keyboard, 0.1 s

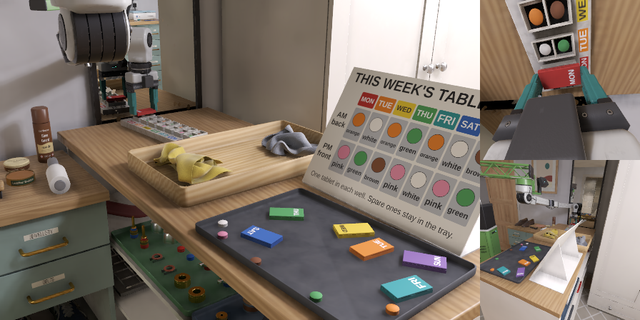R -318 406 1607, 0 100 0, -74 0 -67, 69. Base. Camera 464, 0 34 94, 100 0 0

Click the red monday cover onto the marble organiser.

> f2 x10
